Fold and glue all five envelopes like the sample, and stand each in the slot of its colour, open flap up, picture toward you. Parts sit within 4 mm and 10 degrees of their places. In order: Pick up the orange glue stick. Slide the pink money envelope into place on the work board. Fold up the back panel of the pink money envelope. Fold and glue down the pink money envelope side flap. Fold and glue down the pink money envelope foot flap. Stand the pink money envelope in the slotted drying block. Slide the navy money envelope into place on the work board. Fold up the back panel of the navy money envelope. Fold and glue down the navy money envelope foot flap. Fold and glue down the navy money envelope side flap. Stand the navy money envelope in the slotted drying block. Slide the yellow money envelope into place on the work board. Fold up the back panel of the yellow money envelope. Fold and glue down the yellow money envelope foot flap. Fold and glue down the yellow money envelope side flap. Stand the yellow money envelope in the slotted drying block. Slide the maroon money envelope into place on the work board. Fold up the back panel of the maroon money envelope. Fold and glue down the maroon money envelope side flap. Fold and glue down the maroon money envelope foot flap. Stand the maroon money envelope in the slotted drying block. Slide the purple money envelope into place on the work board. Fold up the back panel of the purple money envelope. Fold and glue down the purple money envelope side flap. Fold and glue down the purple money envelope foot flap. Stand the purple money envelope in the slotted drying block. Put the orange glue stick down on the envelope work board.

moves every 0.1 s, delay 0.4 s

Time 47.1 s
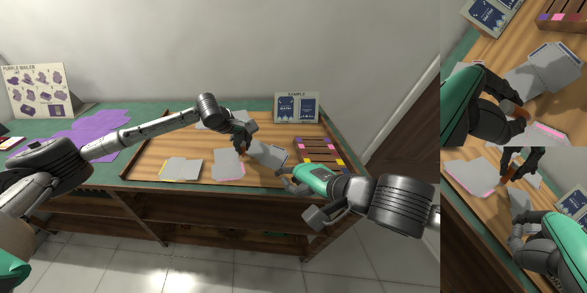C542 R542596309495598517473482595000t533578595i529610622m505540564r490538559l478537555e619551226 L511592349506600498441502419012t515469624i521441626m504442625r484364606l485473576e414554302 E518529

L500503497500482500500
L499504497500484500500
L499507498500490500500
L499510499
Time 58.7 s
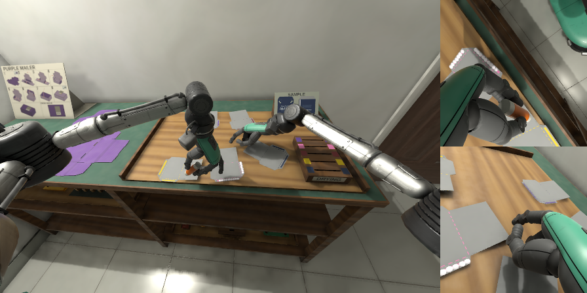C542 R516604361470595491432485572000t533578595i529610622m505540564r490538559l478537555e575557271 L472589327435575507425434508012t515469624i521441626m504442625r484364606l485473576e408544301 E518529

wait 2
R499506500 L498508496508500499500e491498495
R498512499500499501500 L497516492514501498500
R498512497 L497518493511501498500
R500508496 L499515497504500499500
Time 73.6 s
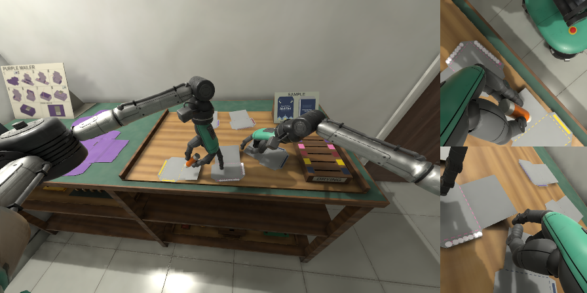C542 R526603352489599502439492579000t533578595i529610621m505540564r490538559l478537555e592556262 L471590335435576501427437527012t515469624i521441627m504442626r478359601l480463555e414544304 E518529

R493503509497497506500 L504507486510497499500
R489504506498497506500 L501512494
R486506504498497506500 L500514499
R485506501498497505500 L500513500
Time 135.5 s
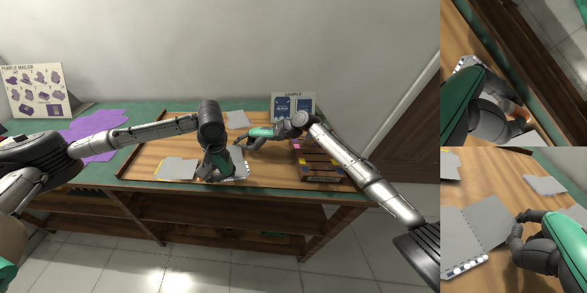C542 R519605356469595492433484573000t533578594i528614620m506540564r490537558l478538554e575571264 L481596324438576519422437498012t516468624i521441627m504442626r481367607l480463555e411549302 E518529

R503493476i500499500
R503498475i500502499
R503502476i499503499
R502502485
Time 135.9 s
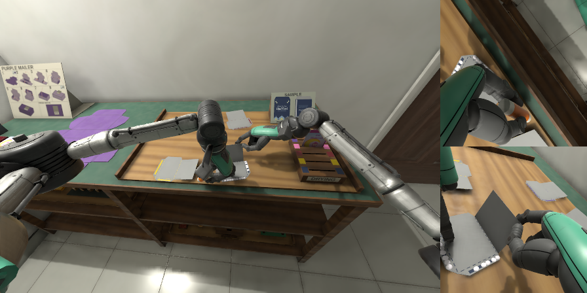C542 R520598348470595492433484572000t533578594i529608622m506540564r490537558l478538554e582572260 L481596324438576519422437498012t516468624i521441627m504442626r480367607l480463555e411550302 E518529

R501501495
R500500500
hold
R500501500
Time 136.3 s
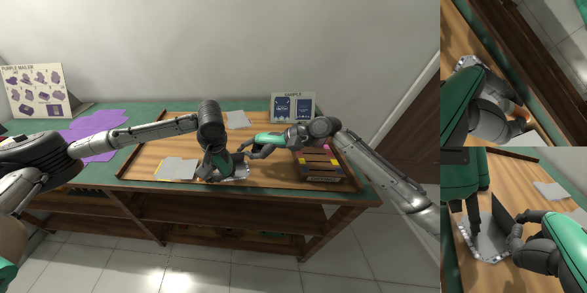C542 R521598337470595492433484572000t533578594i529609621m506540564r490537558l478538554e589575253 L481596324438576519422437498012t516468624i521441627m504442626r480367607l480463555e411550302 E518529

R501504494
R502507488
R502509487
R502508490 L499503500
R501506494499500501500 L499497499
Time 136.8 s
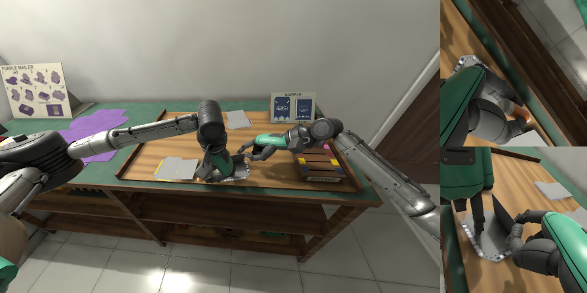C542 R521597337470595492433485572000t533578594i528610621m506540564r490537558l478538554e590575252 L481596324438576519422437498012t516468624i521441627m504442626r480367607l480463555e411550302 E518529

L499489496
R500502499 L498481491
R500503497 L495479486
R500506495 L492483486
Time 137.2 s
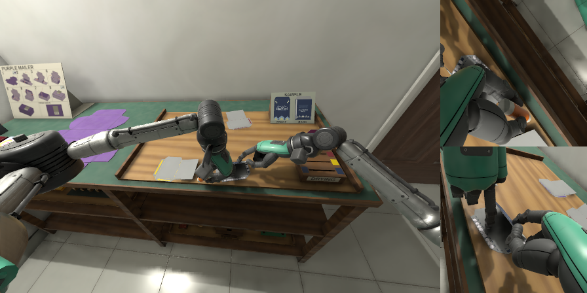C542 R522601332470595492433485572000t533578594i528610621m506540564r490537558l478538554e592578248 L480596324438576519422437498012t516468624i521441627m504442626r480367607l480463555e411549302 E518529

R500508495 L492488490
R501512496 L495494495
R501515497 L498498499499500500500
R500516498 L501500506494502501500
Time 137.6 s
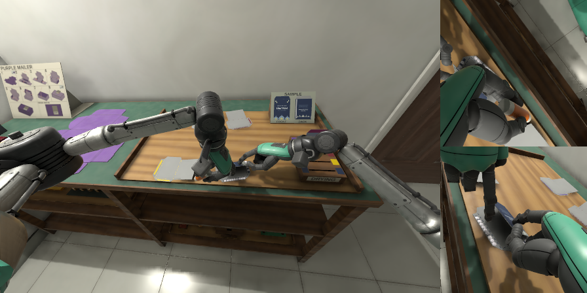C542 R522602330469595491433484572000t533578594i528610621m506540564r490537558l478538554e593578246 L479589320436575518424435499012t516468624i521441627m504442626r480361603l480463555e411547302 E518529

R500513499 L502501512489503501500
L502501515487504501500
R501504498 L502502515487504501500
R501503490 L502502515488504501500
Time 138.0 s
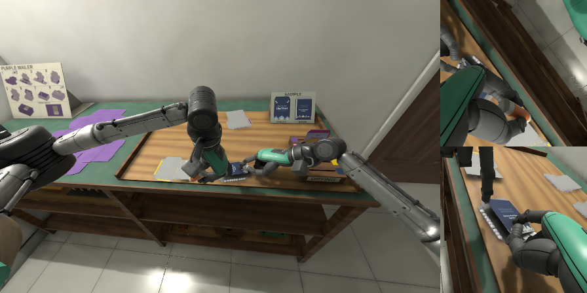C542 R522607329469595491433485572000t533578594i528610621m506540564r490537558l478538554e593580244 L477586318436575518424435500012t516468624i521441627m504442626r480361603l480463555e409546301 E518529

R501502481i499497501 L502502515488504501500
R501502475 L502501515487504501500e515494507
R502502476i500495502 L502502514488504501500e514490507
R501502484 L502508509493502501500e510495505
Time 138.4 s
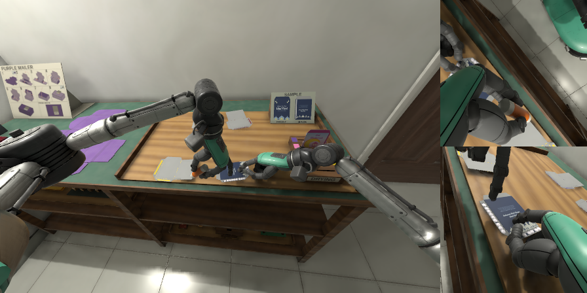C542 R522610329468595492433484572000t533578594i529612620m506540564r490537558l478538554e593581243 L478587323436576508425435515012t516468624i521441627m504442626r480361603l480463555e413547304 E518529

Ri500494503 L502515503
L500516500
R500500499i499492503 L500513500
R499493499 L500508500
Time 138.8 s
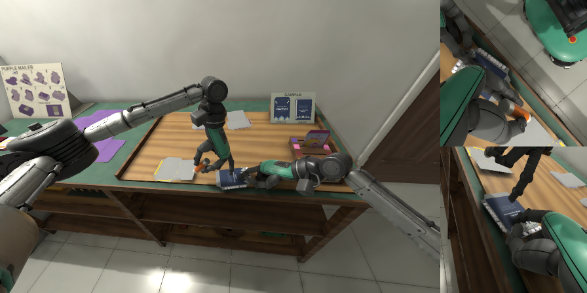C542 R523610320469595493433483573000t533578594i529613620m506540564r490537558l478538554e597582236 L479588329435576498427439531012t516468624i521441627m504442626r480361603l480463555e419546306 E518529

R498487498500500498500 L499507499
R494488493504505497500i499496501 Lr498498498
R491493487508510495500i500502499 L499505499499501503500
R489496482511512494500i500504499 Lr496498498
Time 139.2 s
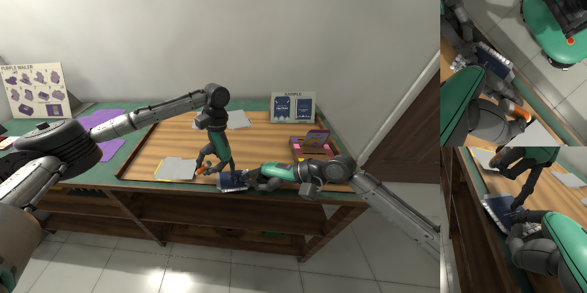C542 R523610319468595493433483572000t533578594i529612621m506540564r490537558l478538554e598582235 L479593330435576496427439532012t516468624i521441627m504442626r481362603l480463555e420547307 E518529

R488497481512513494500 Lr497497498
R488501481512513494500
R487503482512512494500
R488504483512512494500
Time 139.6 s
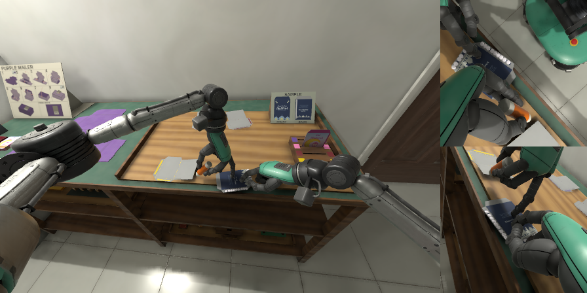C542 R521606316473596500438482576000t533578594i528606623m506540564r490537558l478538554e599582233 L479593330437578497426441532012t516468624i521441627m504442626r482363603l480463555e419547306 E518529

R488505484512513494500e483519481
R488506483512513494500e480520481
R489504484511512494500e478519481
R494502491507508496500
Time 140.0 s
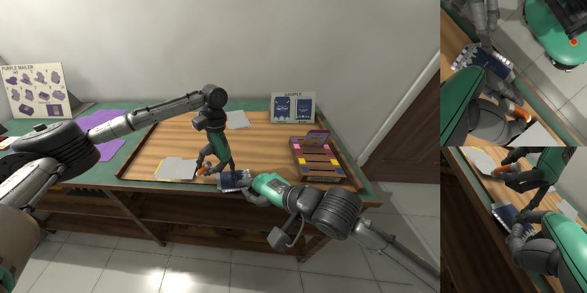C542 R516606309483596521451473583000t533578594i528610622m506540564r490537558l478538554e598587224 L479593330437578497426441533012t516468624i521441627m504442626r481362604l480463555e419547306 E518529

R498500498
hold
hold
hold
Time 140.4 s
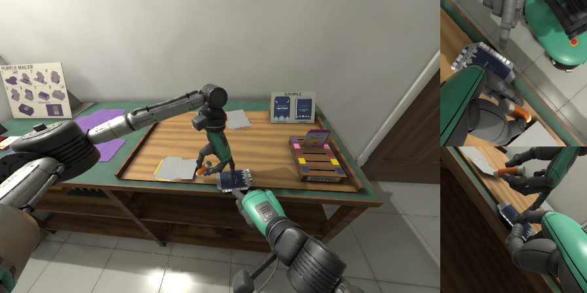C542 R512608302497592539464463586000t533578594i528610622m506540564r490537558l478538554e590595215 L479593330437578497426441533012t516468624i521441627m504442626r481362604l480463555e419547306 E518529

hold
R501500502
hold
hold
hold
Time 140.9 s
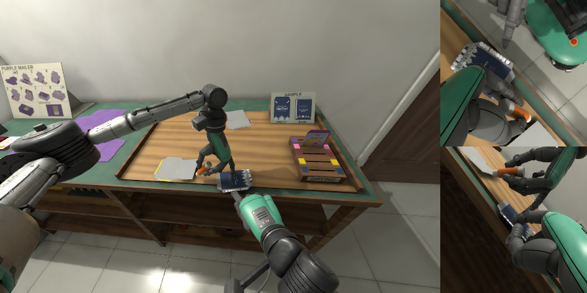C542 R511608301499591541466461586000t533578594i528610622m506540564r490537558l478538554e588597214 L479593330437578497426441533012t516468624i521441627m504442626r481362603l480463555e419547306 E518529

R502507503
R503513504
R503514504
R501510503
R500506505
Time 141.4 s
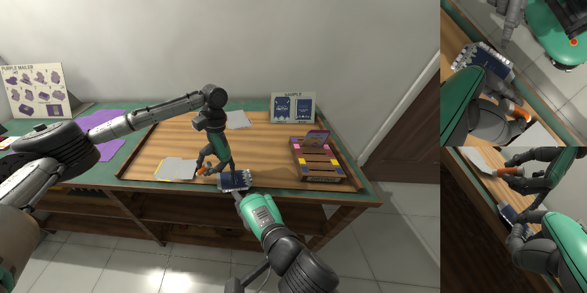C542 R511608302499591541466461586000t533578594i528610622m506540564r490537558l478538554e588596215 L479593330437578497426441533012t516468624i521441627m504442626r481362603l480463555e419547306 E518529

R499502506
R500500507
R500499506
R500497505
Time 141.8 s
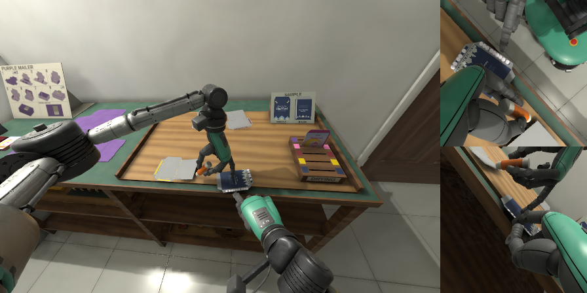C542 R512613303499591541466461586000t533578594i528610622m506540564r490537558l478538554e589596213 L479593330437578497426441533012t516468624i521441627m504442626r481361603l480463555e419547306 E518529

R500496504i500502499
R500495503
R500494503
R500495504i500503499
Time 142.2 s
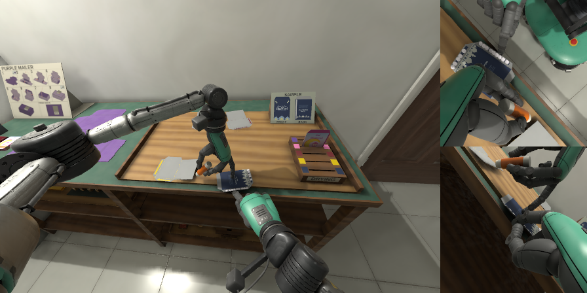C542 R512613305499591541466461586000t533578594i529608622m506540564r490537558l478538554e588597215 L479593330437578497426441533012t516468624i521441627m504442626r481361603l480463555e419547306 E518529

R499495506
R499497507i500504498
R500499507
R500500507
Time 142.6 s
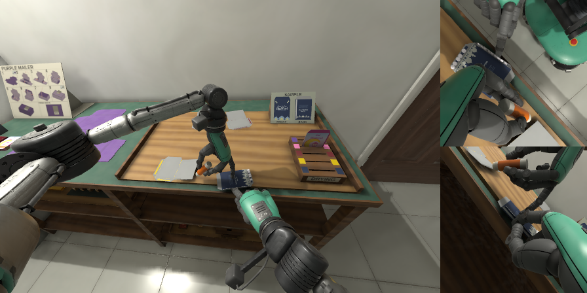C542 R512611307499591541466462586000t533578594i529608622m506540564r490537558l478538554e588597216 L479593330437578497426441533012t516468624i521441627m504442626r481361603l480463555e419547306 E518529

R500501506
R500504505
R500506503
R500506502i501500500
